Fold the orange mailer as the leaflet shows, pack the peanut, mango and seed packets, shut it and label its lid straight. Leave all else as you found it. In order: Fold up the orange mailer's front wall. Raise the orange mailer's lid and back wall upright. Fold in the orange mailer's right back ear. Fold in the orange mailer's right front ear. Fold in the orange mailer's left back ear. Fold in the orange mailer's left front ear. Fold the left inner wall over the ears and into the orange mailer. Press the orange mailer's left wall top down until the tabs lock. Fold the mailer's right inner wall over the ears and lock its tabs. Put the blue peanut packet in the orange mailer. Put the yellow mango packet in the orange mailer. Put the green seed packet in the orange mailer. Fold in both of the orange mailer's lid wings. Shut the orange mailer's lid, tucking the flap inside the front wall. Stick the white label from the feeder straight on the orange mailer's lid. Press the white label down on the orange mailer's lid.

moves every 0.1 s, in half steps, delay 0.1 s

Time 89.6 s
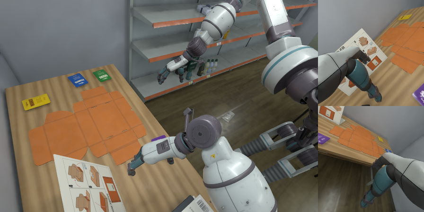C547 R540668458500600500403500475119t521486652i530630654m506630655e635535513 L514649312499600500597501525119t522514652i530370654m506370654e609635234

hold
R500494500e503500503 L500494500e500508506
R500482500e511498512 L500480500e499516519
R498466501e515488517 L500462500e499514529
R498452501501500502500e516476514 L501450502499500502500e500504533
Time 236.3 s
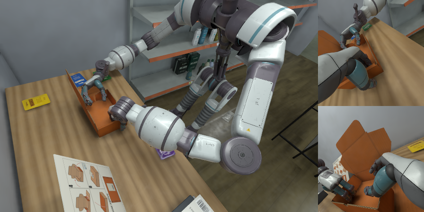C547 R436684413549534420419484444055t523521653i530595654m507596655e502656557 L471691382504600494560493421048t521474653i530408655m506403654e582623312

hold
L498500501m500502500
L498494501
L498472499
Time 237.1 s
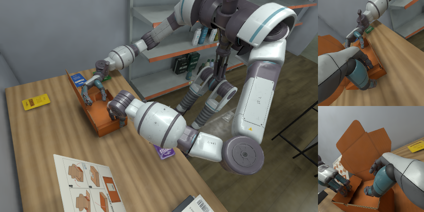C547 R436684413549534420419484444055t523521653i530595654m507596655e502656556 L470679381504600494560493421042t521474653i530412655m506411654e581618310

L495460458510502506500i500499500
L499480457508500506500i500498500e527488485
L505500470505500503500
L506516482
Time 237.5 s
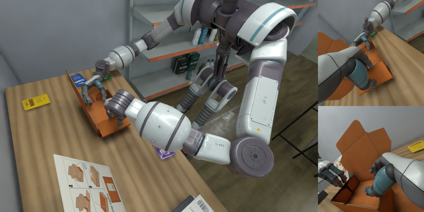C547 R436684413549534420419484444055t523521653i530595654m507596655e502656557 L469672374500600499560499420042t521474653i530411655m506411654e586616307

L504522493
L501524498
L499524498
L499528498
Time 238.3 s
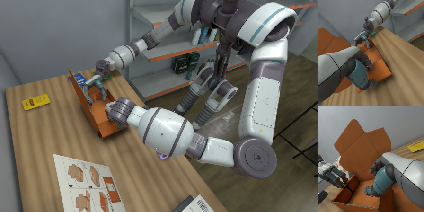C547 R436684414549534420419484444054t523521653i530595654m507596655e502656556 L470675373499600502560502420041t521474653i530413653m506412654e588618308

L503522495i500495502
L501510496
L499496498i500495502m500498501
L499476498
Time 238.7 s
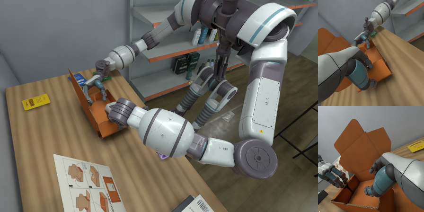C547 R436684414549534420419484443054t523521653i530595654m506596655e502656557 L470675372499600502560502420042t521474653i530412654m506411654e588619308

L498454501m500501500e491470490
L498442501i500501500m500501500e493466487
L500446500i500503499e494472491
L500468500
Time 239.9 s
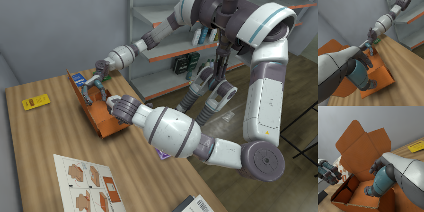C547 R436684413549534420419484444054t523521653i530595654m506596655e502656557 L471666376490599514559517421051t521477653i530406655m506406655e594619307

L506528517525500518500
L510520506518498512500
L516514490510498508500
L521518476508500506500e535508501
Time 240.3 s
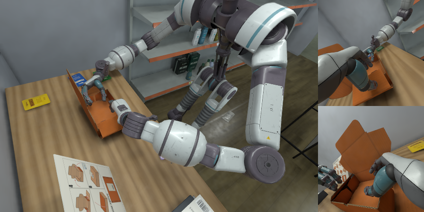C547 R436684413549534420419484444054t523521653i530595654m506596655e502656556 L472671380478593531555538426055t521479653i530404655m506403655e604629310

L523528469507500504500
L517528477507500504500
L506522492508500508500
L494522508516500512500
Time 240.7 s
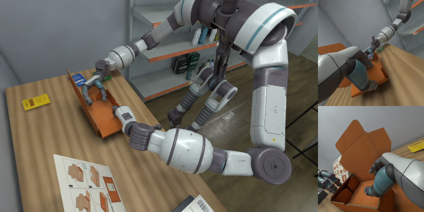C547 R436684413549534420419484444055t523521653i530595654m506596655e502656556 L476675375474590535554544428056t521479653i530404655m506403655e611631311

L485526521523500517500
L477528531521500515500
L472526534513500509500
L472516534497500497500e466502505
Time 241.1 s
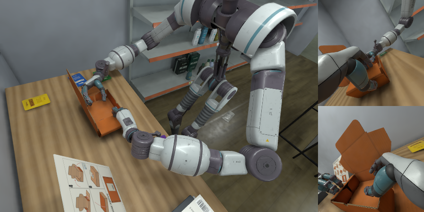C547 R436684413549534420419484444055t523521653i530595654m506596655e502656557 L474679379465581547549559435056t521480653i530404655m506403655e613642319

L477508531481500484500e454462473
L483500521472500478500e448438460
L488500516470500479500t500499500e447438462
L490496511470500479500
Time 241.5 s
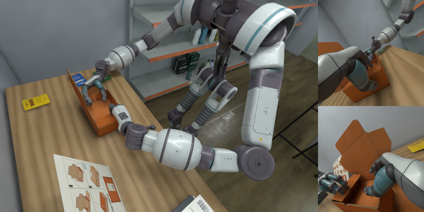C547 R436684413549534420419484444055t523521653i530595654m506596655e502656556 L469682385474589536554545428057t521481653i530404655m506403655e601634314

L494496508469500477500
L493492506469500477500
L493494504472500478500
L497496503482500486500t501498500
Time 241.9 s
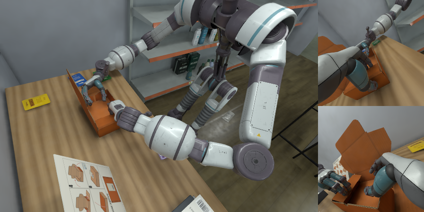C547 R436684413549534420419484443055t523521653i530595654m506596655e502656556 L469681386489598515559519421057t521481653i530404655m506403655e589624310

L498498501t500498499m500501499
Lt500497499
hold
hold
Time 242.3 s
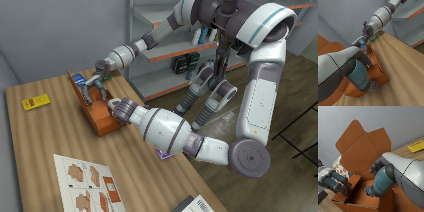C547 R436684413549534420419484443055t523521653i530595654m506596655e502656557 L468681385493599510559512421056t522480653i530404655m506404654e588623310

hold
hold
L499504496497500497500t500500501i500504500m500503501
L497506490492500494500i500505500m500504501
L498506492490500492500i500506500m500505500
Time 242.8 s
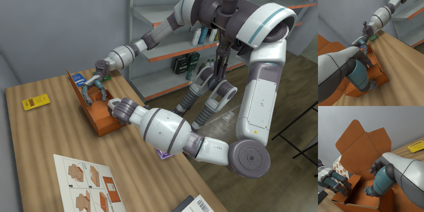C547 R436684413549534420419484443055t523521653i530595654m506596655e502656557 L469681385493599509559511420055t522480653i530405655m506405654e587623310

L499504496490502492500i500506500m500500499
L499506498490500492500i500506500m500499500
L501508496492500494500t500499500i500501500m500501500
L503510495495500495500t500493499i500505499m500503500
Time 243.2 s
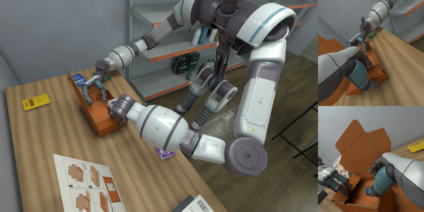C547 R436684413549534420419484444055t523521653i530595654m506596655e502656557 L469682384498600502560503420051t522480654i530410655m506407654e584620310

L502512493t500493499e498494499
L504514493e501496498
L504516493
L506518492
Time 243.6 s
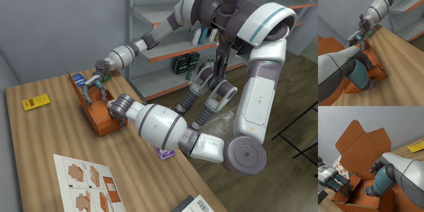C547 R436684413549534420419484444055t523521653i530595654m506596655e502656557 L469683383500600500560500420045t522474653i530411655m506407655e583620310

L504518491
L504514493t500497500i500506499m500503500
L503510495i500506499
L503510495t500497500m500503500
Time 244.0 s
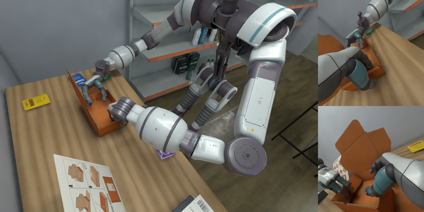C547 R436684413549534420419484444055t523521653i530595654m506596655e502656557 L470687382500600500560500420040t522472653i530413655m506411654e584621310

L503510495t500497499i500506499
L503510495m500502500
Lt500498500i500505500m500502500
Lt500498500
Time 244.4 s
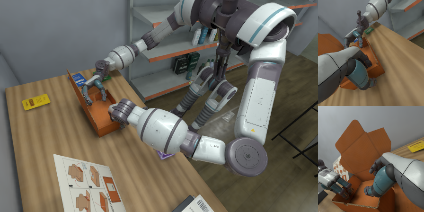C547 R436684413549534420419484444055t523521653i530595654m506596655e502656557 L471688381500600500560499420034t522469652i530416654m506413654e585621310

R498502501500500500500 Lt500497500i500505499m500502499
Lt500495500i500506499m500503500
R499502498 Lt500495499i500506498m500503499
Lt500494499i500506499m500503500
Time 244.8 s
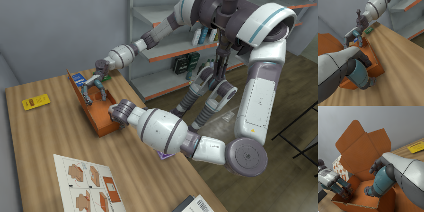C547 R435684414549535420419484443055t522520653i530595654m506596655e502655557 L471688381500600500560499420026t522465652i530421654m506417654e585621310

Lt500494499i500507499m500504500
Lt500495499m500503500
Lt500494499i499507498m500504499
Lt500492498i499508498m500504499
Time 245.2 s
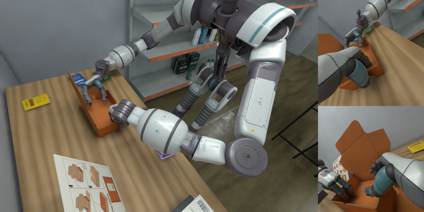C547 R436684413549535420419484443055t522520653i530595654m506596655e502656557 L471688381500600499560499420017t522460651i530425654m506421654e585621310

Lt500492498
Lt501491498i500507499m500503500
Lt501490498i500507499m500503500
Lt501489498i500508498m500503500
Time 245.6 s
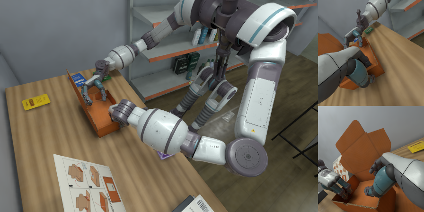C547 R436684413549535420419484443055t522520653i530595654m506596655e502656557 L471688381500600499560499420010t522457651i529429653m506424653e585621310

R500504500 Lt501488497i500509497m500504499
R499510498497500497500 L499502498t501487496i500511496m500504499
R501514498495500495500 L501504498t501487496i500512496m500504499
R501514498 L503506495502500501500t501486495i500513495m500504499
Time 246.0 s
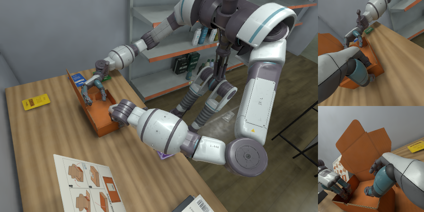C547 R435684413549534420419484444055t522520653i530595654m506596655e502656556 L471688381500600500560499420005t522454651i530430654m506428652e585621310

L503506495t501485495i499514495
L505508495t501484495i499515495m500505499
L504508493t502484494i499516494m500505498
hold
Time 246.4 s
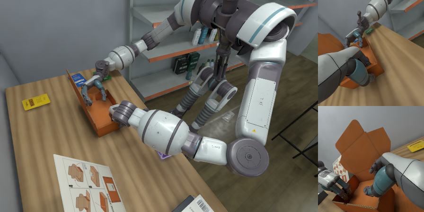C547 R435684413549534420419485444055t524520654i530595654m506596655e502656556 L471688381499600501560501420004t522453651i529429654m506428653e586622310

Lt502483494i500518493m501507497
L504508493502500501500
L506508490505500505500t502482493i500519492
L506508490508500506500
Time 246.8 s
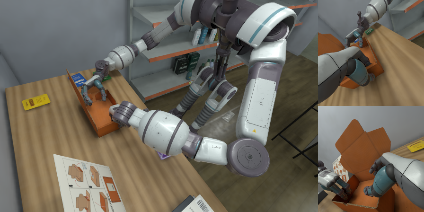C547 R435684414549534420419485444055t524520654i530595654m506596655e502656556 L471689380498600503560503420003t522452651i530429655m506428653e588622310

L506508490507500504500
L506508490507500504500
L506506490508500506500
L506506490508500506500
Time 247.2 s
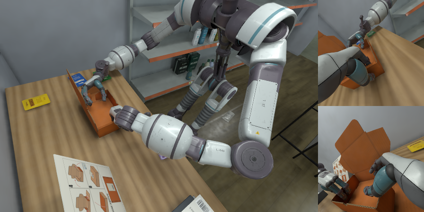C547 R435684413549534420419485444055t524520654i530595654m506596655e502656556 L472689380494600508560510420003t523452651i531429655m506428653e591624310

L504506491510500506500
L504506491510502506500
L504506491508500506500
L504506491508500506500i498521491m500508496
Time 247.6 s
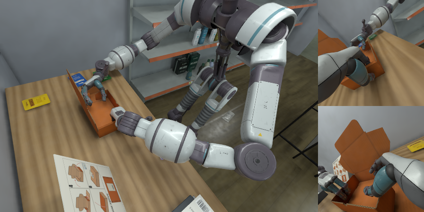C547 R435684413549534420419485444055t524520654i530595654m506596655e502656556 L472689380489598515559518421003t523452651i531429655m506428654e595626310

L504506491508500506500
hold
hold
hold
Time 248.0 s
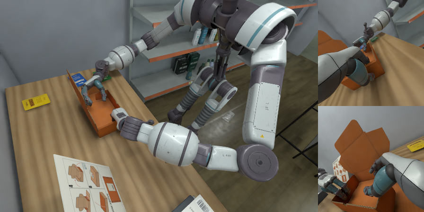C547 R435684413549534420419485444055t524520654i530595654m506596655e502656556 L472689379485597519558525422003t522451650i530428655m506427654e598628311

L500504494498500499500
L499506496492500494500t502484494m501509496
L499508498489500488500
L498508501486500487500e469478493
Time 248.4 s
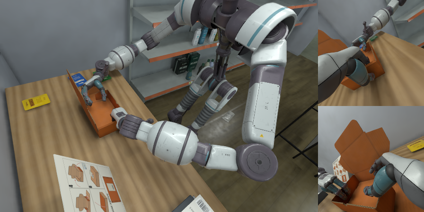C547 R435684413550534420419485444055t524520654i530595654m506596655e502656556 L472689380488598516559520422003t522451651i530429655m506428654e597627310

L498510501484502488500e466476494
L498512501484502488500
L498516501484500488500
L498518501482500486500
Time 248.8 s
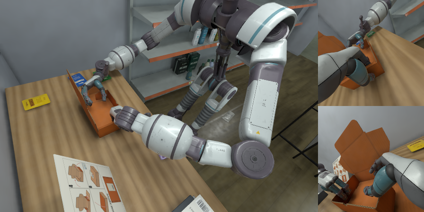C547 R436684413550534420419485444055t524520654i530595654m506596655e502656556 L472689380496600505559506420003t523453651i530430654m506429653e589622310

L498522501482500486500
L498526499484500486500
L499526498487500489500t502479492i499517493m500505498
L501522496495500495500
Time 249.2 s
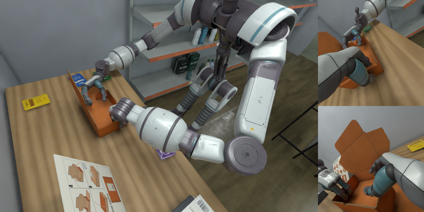C547 R436684414550533420419485443054t524521654i530595654m506596655e502656556 L471689381504600494560493420003t522455651i530431653m507431652e582620311

L500516494500500500500
hold
L501518496500500500500
hold
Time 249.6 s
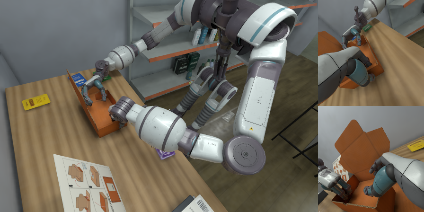C547 R436684413550534420419485443054t524521654i530595654m506596655e502656556 L471689381504600495560493420003t523455651i531431654m506431652e582620310

hold
R505488497t497507499i500494500m500495499
R509468496t498515498i500489499m500492499
R509454494495498503500t500524496i500484498m500490499
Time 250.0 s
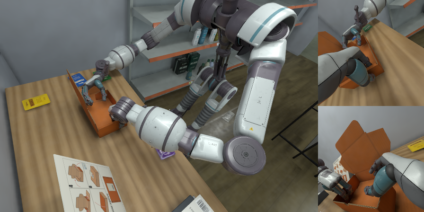C547 R436682413550533420419485443048t522524653i530592654m506593654e502655557 L471689381503600495560494420003t523455651i531431653m506431652e582620310

R509456494496494509500t502526493i500483496m500491498
R507468488495488520500t499493502i500504502m500501501e491500490
R507484480495484528500t499487504i500506503m500501502e492510475
R508492475498482532500t499490504i500503502m500498501e491514467
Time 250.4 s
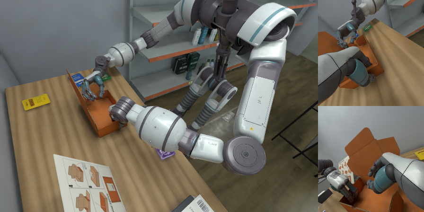C547 R439674411551536422425475439024t522539651i530582654m506586654e500654558 L471689381503600495560494420003t523455651i531431654m506431652e582620310

R508492475498480532500t500502501i500495500m500495500e489514466
R509492477498480532500t500506500i500495500m500495500e487510466
R509494479497480530500t500506500i500495500m500495500e486508469
R509494477497482530500t500505500i500495500m500495500e484504469
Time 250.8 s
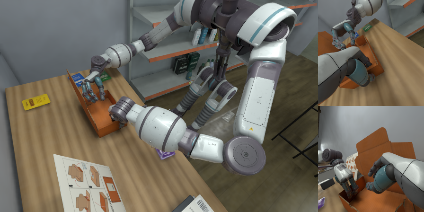C547 R441672407551548429442458430023t522537653i530579655m506582655e498657551 L471689381503600495560494420003t523455651i531431654m506431652e582620310

R509494477498482532500t500504500i500495500m500495500e482502472
R509492477496482532500t500504500i500495500m500495500e480500472
R509494477496480532500t500504500i500495500m500495500e480500472
R509494477498480532500t499504500i500495500m500495500
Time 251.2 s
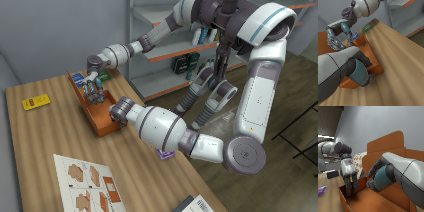C547 R443671402548558434463445425011t522543653i530573655m506575655e494657545 L471689381503600495560494420003t523455651i531431653m506431652e582620310

R509492477498482532500t499505500i500494500m500495500
R509494479498482532500t500505500i500494500m500495500
R511494479497482530500t500505500m500495500
R509492477497482530500t500504500m500495500
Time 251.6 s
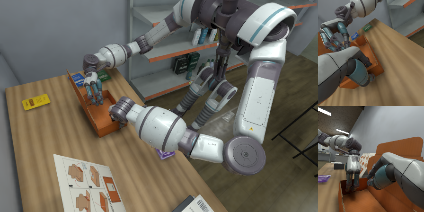C547 R445669397541569440490438422000t521549654i530566655m506568655e489657538 L471689381503600495560494420003t523455651i531431653m506431652e582620310

R510494477498482532500t501511496i500492497m500496498
R511494479498480532500t502518493i499488495m500494497
R511496479498480532500t502519493i499487495
R513496470498482532500t502515495i499489496
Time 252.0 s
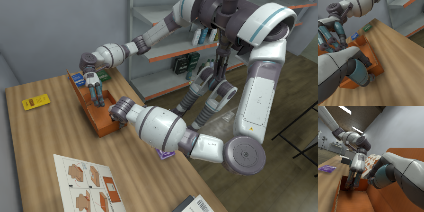C547 R447668393533575443513437424000t521553652i530565655m506563653e486656534 L471689381503600495560494420003t523455651i531431654m506431652e582620310

R519502460499484529500t501507497i500494497m500500501
R525510446499488519500t501500499i500498499m500502501
R529520437500494508500e495508456
R530526434501498504500
